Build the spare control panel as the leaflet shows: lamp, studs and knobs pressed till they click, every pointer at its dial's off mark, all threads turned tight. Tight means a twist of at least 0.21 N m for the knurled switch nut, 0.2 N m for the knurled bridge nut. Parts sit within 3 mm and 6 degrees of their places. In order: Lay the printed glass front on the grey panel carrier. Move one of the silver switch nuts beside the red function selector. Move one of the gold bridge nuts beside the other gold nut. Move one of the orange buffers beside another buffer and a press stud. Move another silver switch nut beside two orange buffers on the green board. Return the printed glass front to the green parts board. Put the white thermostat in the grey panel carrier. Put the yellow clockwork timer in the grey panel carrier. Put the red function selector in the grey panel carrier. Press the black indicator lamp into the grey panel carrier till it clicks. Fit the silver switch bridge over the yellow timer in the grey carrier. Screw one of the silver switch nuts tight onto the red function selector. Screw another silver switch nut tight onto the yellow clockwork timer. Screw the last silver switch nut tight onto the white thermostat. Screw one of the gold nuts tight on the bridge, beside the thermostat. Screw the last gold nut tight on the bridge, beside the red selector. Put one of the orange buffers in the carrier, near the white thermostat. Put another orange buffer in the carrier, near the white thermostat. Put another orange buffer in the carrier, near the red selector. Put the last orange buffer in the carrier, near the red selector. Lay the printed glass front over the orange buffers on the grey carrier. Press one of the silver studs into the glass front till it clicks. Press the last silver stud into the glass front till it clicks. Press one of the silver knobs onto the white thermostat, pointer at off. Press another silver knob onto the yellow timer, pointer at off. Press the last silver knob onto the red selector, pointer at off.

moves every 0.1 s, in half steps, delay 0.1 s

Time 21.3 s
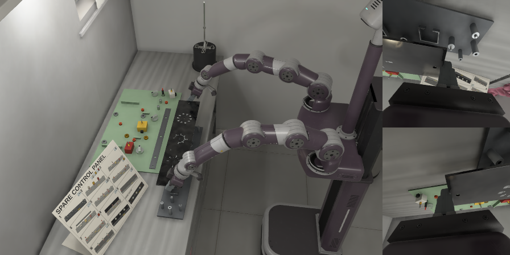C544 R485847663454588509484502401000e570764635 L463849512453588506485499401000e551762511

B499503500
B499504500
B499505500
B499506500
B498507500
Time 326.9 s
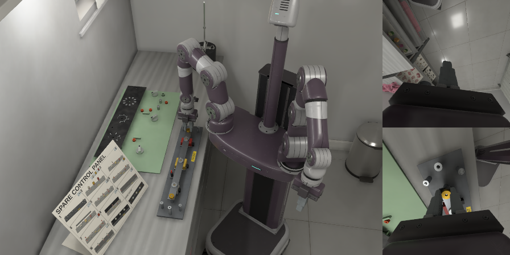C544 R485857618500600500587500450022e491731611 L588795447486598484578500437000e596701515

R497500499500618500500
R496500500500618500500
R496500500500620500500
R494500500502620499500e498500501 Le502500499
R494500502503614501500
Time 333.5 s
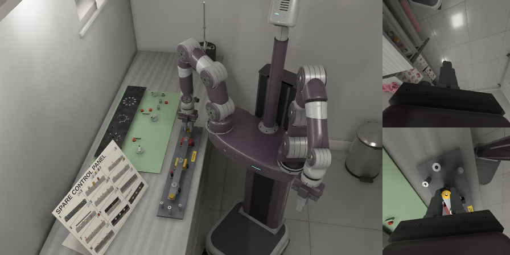C544 R485857617500600500584500445022e491731611 L588795447487598484578500437000e596701515

R497500499500616500500
R496500500500616500500
R496500501500616500500
R494500502503616501500
R494500502503616501500
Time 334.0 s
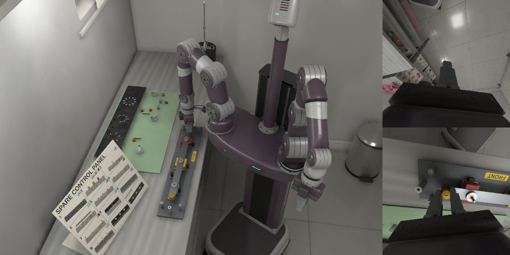C544 R485857617501600499494499400022e490731612 L588795447486598484578500437000e596701515

R495500504503614501500
R495500504503608501500
R495500504502606499500
R496500506502608499500
R496500506503614501500
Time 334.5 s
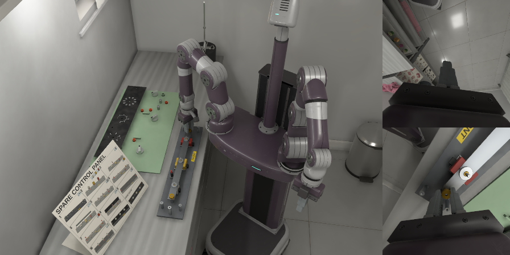C544 R485857617501600499413500451022e490731612 L588795447487598484578500437000e596701515

R496500506503616501500
R498500507503616501500
R498498507502616499500
R498498507504618499500
R500498506504618499500
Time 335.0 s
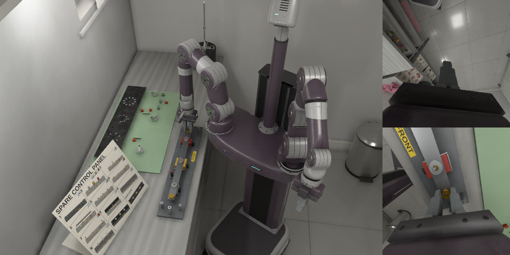C544 R484857617500600499414500551022e491731611 L588795447487598484578500437000e596701515

R500500506502616499500
R502500506502616499500
R501500504501616497500
R501500504501616497500
R501498504501606497500
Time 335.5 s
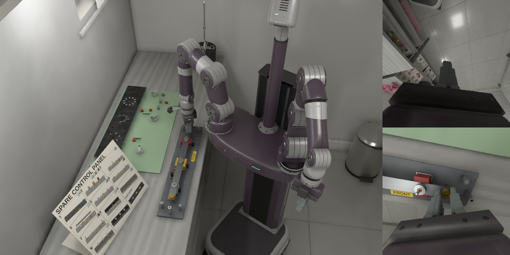C544 R484857617500600499503501600022e490731611 L588795447487598484578500437000e596701515

R501498502502566499500
R501498502502524499500
hold
hold
R503498501502500499510
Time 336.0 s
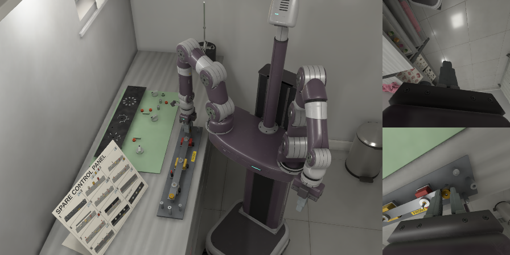C544 R484857617500600499541501591022e490731611 L588795447487598484578500437000e596701515

hold
hold
hold
R499500498500488500500
R499500498500448500500
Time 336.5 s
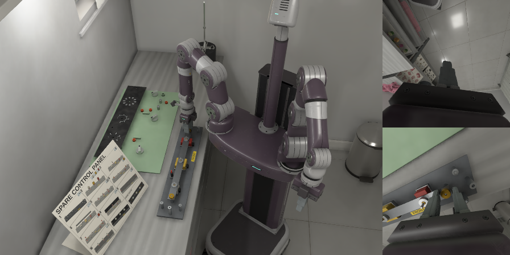C544 R484857617500600500539500592032e490731611 L588795447487598484578500437000e596701515

R500500500500408500500
R500498500500388500500
R500498500498384501500
R501498497498382501500
R501500497499384503500
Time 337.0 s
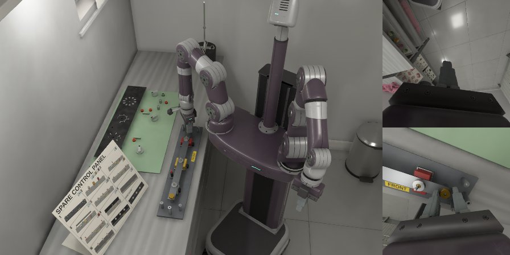C544 R484857618500600500447500585032e490731611 L588795447487598484578500437000e596701515

R501500497501384502500
R502498499500384500500
R502498499500384500500
R500500500500386500500
R500500500500386500500
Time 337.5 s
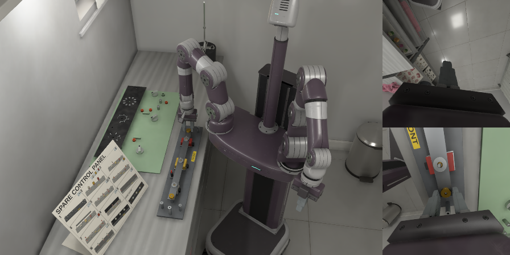C544 R484857618500600500400500496032e491731611 L588795447487598484578500437000e596701515

R501498497500384500500
R501498497498384501500
R502500499500384500500
R500500500500386500500
R499500498500386500500
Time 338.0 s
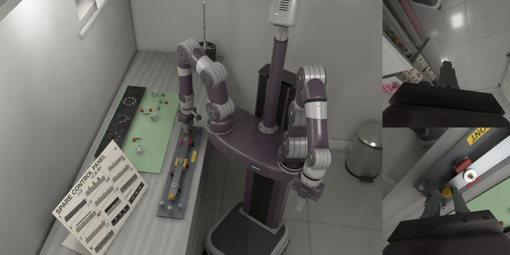C544 R484857618500600500455500411032e490731611 L588795447487598484578500437000e596701515

R500498500500384500500
R500498500500384500500
R502498499498386501500
R500498500498386501500
R500498500501384502500
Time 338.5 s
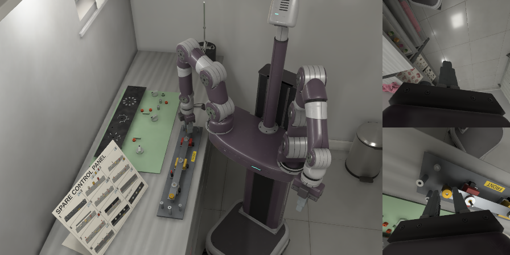C544 R484857617500600499555499417032e490731612 L588795447487598484578500437000e596701515

R500498500501384502500
R501498497500384500500
R502498499500384500500
R500500500500384500500
R500500500500396500486
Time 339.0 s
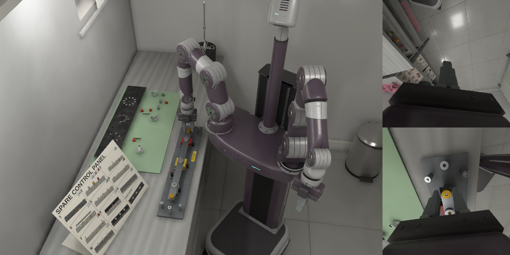C544 R484857618500600500600500508032e490731611 L588795447487598484578500437000e596701515

R499498498500438500500
R499498498501478502500
hold
hold
R502498499500502500494
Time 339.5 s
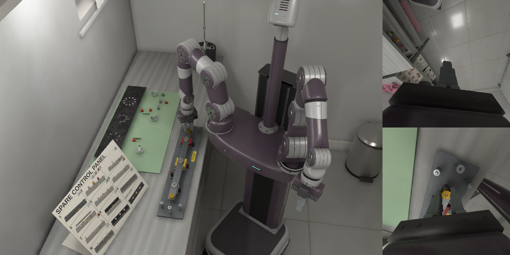C544 R484857618500600500593500536022e491731611 L588795447487598484578500437000e596701515

hold
hold
R502498499500508500500
R501498497500544500500
R503498497499584498500
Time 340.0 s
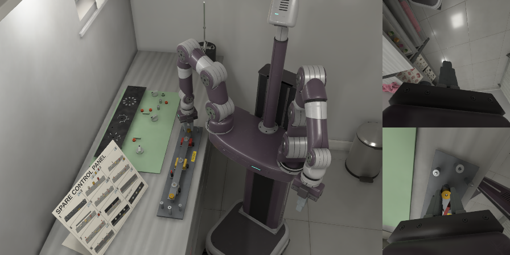C544 R484857618500600500597500523022e491731611 L588795447487598484578500437000e596701515

R501498497499604498500
R501498497499608498500
R501498497502608499500
R499498498502608499500
R499498496500608500500
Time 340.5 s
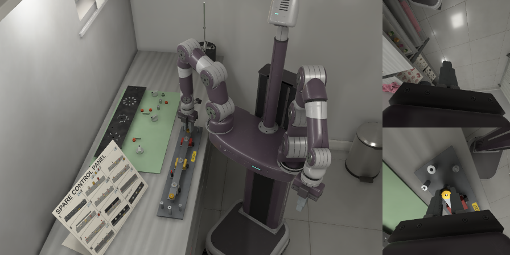C544 R485857617500600500574500433022e491731611 L588795447487598484578500437000e596701515

R497498499500608500500
R497498499500608500500
R496498500500608500500
R496498500501608502500
R496498501503606501500
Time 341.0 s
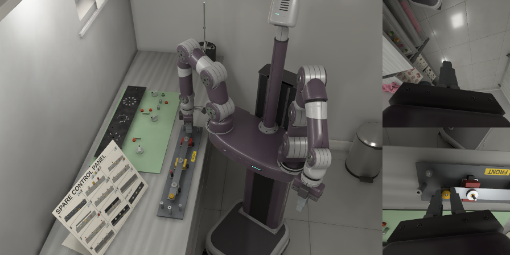C544 R485857617501600499486499401022e490731611 L588795447487598484578500437000e596701515

R496498501503602501500
R497498503502596499500e507500491 Le502500499
R497498503502598499500
R497498503502604499500
R498498505502608499500
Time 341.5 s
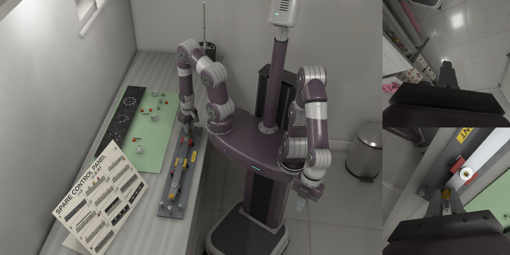C544 R485857617501600499412500452022e490731611 L588795447487598484578500437000e596701515

R498498505503608501500
R498498505504606500500
R500498504504608499500
R500498506502608499500
R500498506502608499500
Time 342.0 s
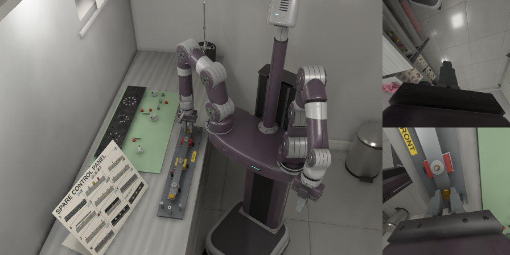C544 R484857617500600499411501546022e491731611 L588795447487598484578500437000e596701515

R502498506502608499500
R502498506504608499500
R503498503503608497500
R503498503501608497500
R503498503502608499500
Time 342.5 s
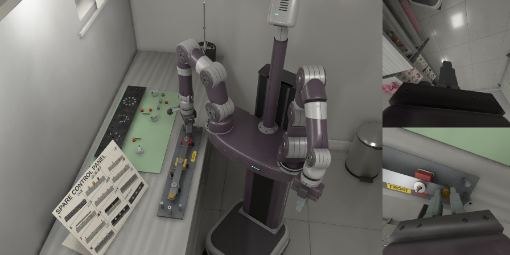C544 R484857617500600499489501599022e490731611 L588795447487598484578500437000e596701515

R503498503502606499500
R504498500501576497500
R504498500501534497500
hold
hold
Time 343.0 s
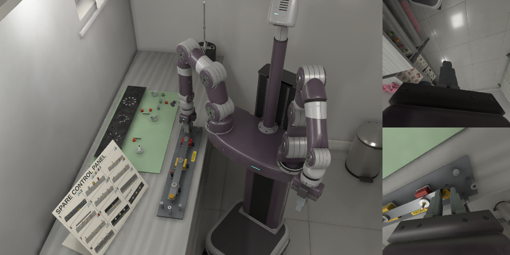C544 R484858617500600499542501591022e491731611 L588795447487598484578500437000e596701515

R502498499500500500500
hold
hold
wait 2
R502498499500500500510
hold
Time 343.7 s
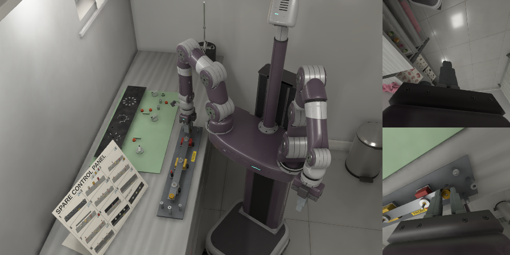C544 R484858617500600499542501591022e490731611 L588795447487598484578500437000e596701515

hold
hold
R501498497500474500500
R502498499500432500500
R502498499500402500500
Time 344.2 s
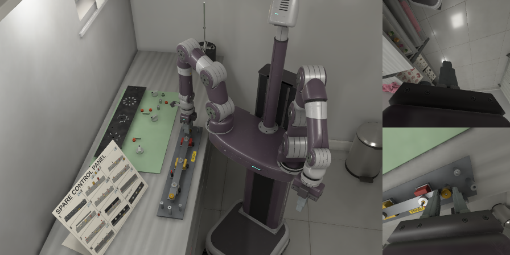C544 R484857617500600499522501598032e490731611 L588795447487598484578500437000e596701515

R502500499500394500500
R501500497501392502500
R499498498501392502500
R500498500500392500500
R502498499498394501500
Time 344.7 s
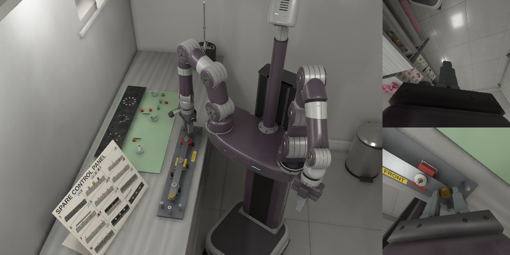C544 R485857617500600500431500572032e490731611 L588795447487598484578500437000e596701515

R500500500498394501500
R500498500500394500500
R501498497500392500500
R501500497500392500500
R501500497500416500486
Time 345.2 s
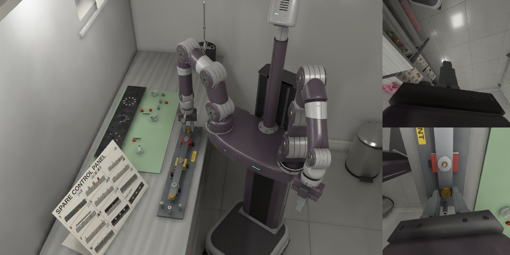C544 R485857617500600500402500483032e490731611 L588795447487598484578500437000e596701515

R501500497498458501500
hold
hold
R502498499502502499494
hold
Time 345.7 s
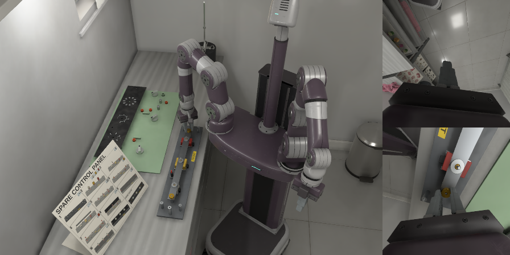C544 R484857617500600500407500465022e491731611 L588795447487598484578500437000e596701515

hold
hold
hold
R500498500500544500500
R500500500500588500500
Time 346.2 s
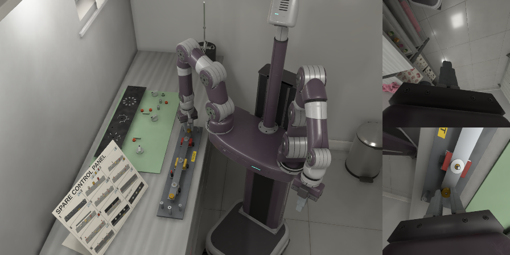C544 R485857617500600500403500475022e490731611 L588795447487598484578500437000e596701515

R500500500500608500500
R500500500502608499500
R500500500502608499500
R500500500500608500500
R500500500500608500500
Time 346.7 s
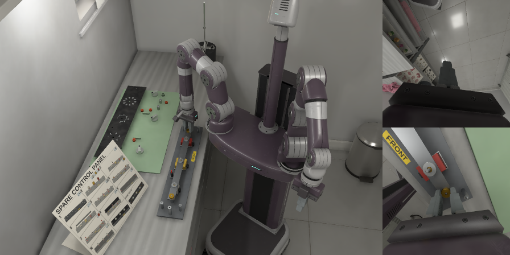C544 R485857617500600500426500567022e491731611 L588795447487598484578500437000e596701515

R498500501500608500500
R498498501502606499500
R498498501502606499500
R498498501500608500500
R498498501500600500500
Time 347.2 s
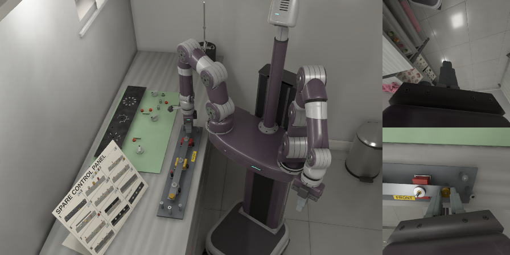C544 R485857617500600500515500599022e491731611 L588795447487598484578500437000e596701515

R498498501500564500500
hold
hold
hold
R497498503502496499510
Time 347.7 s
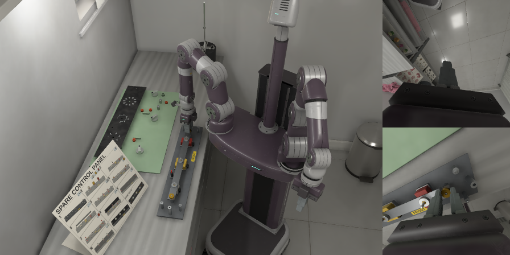C544 R485857617500600499543501591022e491731611 L588795447487598484578500437000e596701515

R495500504502488499500
R496500501502454499500
R498498501501416502500
R500498500501394502500
R502498499500390500500
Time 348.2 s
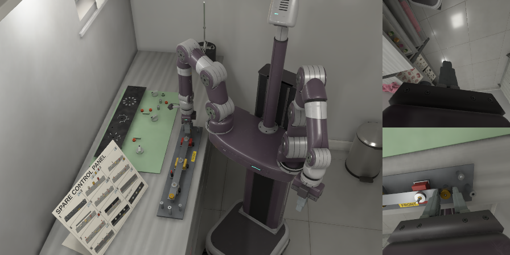C544 R484857618500600501493499600032e491731611 L588795447487598484578500437000e596701515

R501498497499392498500
R501500497499392498500
R500500500500392500500
R500498500498394501500
R500498500498394501500
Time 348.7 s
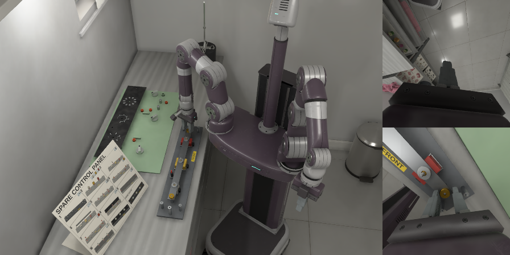C544 R484857618500600501413500549032e490731611 L588795447487598484578500437000e596701515

R502500499500392500500
R502500499500392500500
R501498497500400500486
R501498497500438500500
R499500498500476500500
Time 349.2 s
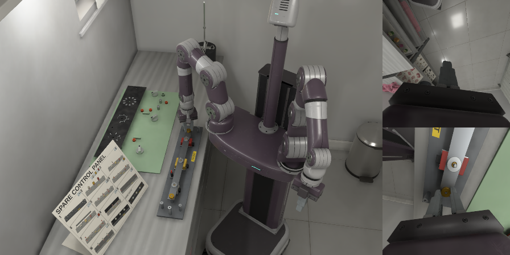C544 R484857618500600501406500466022e490731611 L588795447487598484578500437000e596701515

hold
R500500500500502500494
hold
hold
R501500497500546500500
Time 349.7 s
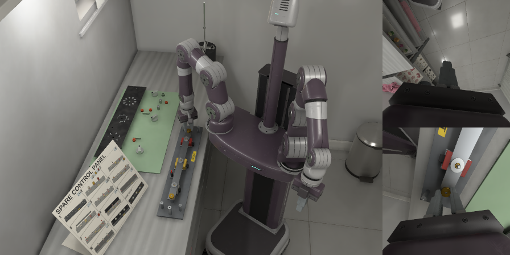C544 R484857618500600500407500464022e490731611 L588795447487598484578500437000e596701515

R500500496500590500500
R500500496500608500500
R499500496500608500500
R499500496500610500500
R497500497500610500500
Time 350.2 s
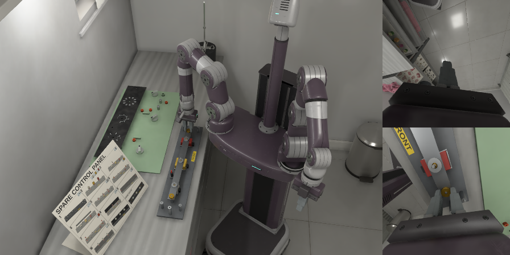C544 R485857618500600501414500551022e490731611 L588795447486598484578500437000e596701515

R497500497500610500500
R495500498500604500500
R496498500500582500500
R496498501501556502500
R498498501501540502492
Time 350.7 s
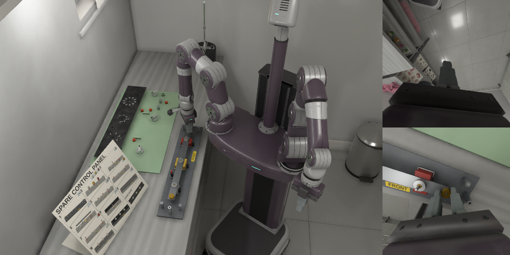C544 R484857617501600500475500597023e490731611 L588795447487598484578500437000e596701515

R501498502500536500500
R501498502500536500504
R500498500500540500500
R498498501502566499500
R502498499500492500500
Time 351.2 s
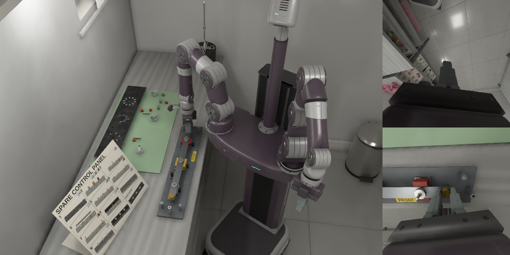C544 R485857617501600500515500599024e490731611 L588795447487598484578500437000e596701515

hold
hold
hold
hold
R500500500500500500512
hold
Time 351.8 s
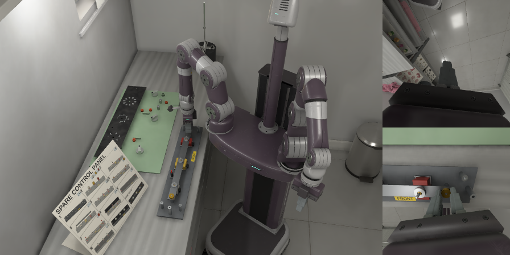C544 R485857617500600499497501600023e490731611 L588795447487598484578500437000e596701515

hold
hold
R501496497
R501488497
R500480500
R500486500
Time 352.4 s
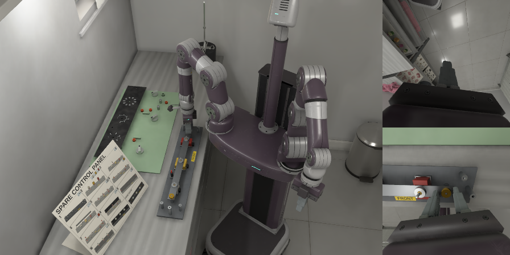C544 R485856617500600500497500600034e490729611 L588795447487598484578500437000e596701515

hold
hold
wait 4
R502498499502500499500
R502498499502500499497
R480494497500490500500e496498484
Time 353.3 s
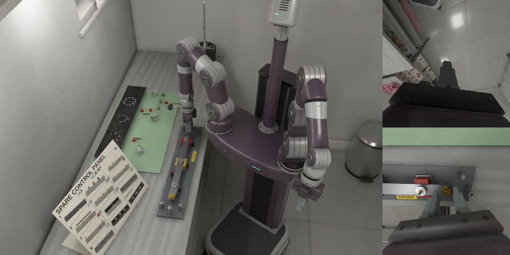C544 R485855617501600500497500600034e490729611 L588795447487598484578500437000e596701515

R448486494500476500500e480494471 Le499498498
R415488492500462500500e464498462 Le500502500
R394496491499452496500
R374500495500440496500
R364500496504434494500
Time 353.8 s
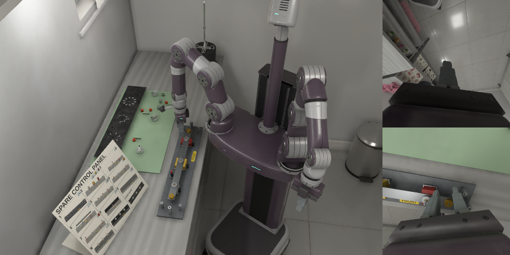C544 R468854615499600499472501596031e480730604 L588795447487598484578500437000e596701515

R371502492502440499500
R378502489499444503500
R378502489497444503500
R378504489499444503500
R380504488499446503500
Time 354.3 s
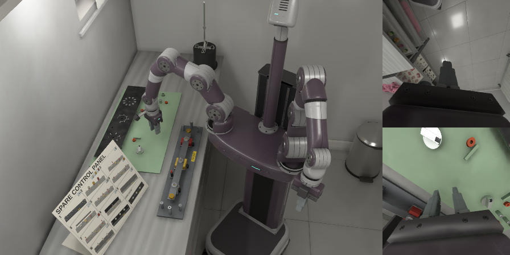C544 R435855612501600500426501568031e465739598 L588795447487598484578500437000e596701515

R380504488499446503500
R400506491499454503500
R429514493499466503500
R460512496499480503500
hold
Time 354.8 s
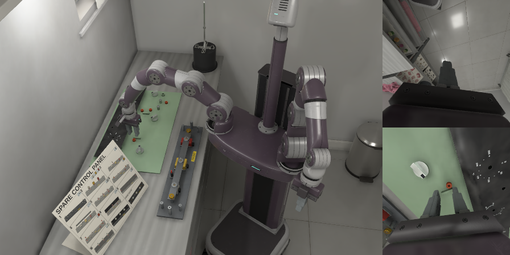C544 R410857610501600500406501535031e455751596 L588795447487598484578500437000e596701515

R497498499
hold
hold
hold
hold
